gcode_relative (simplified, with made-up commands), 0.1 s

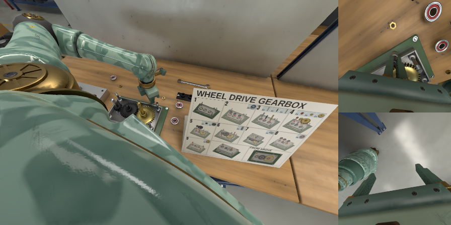R 120 -527 129, 0 -1 -100, 1 -100 1, 110. L 311 332 69, 1 1 -100, -36 -93 -1, 8. Base. Head 40 60. Camera 105 42 539, 38 32 -87, 64 -77 0

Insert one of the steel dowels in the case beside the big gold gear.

T2 G91 G1 X-0.6 Y-0.7 Z-0.7 A0.0 B0.0 C0.0 S0.3
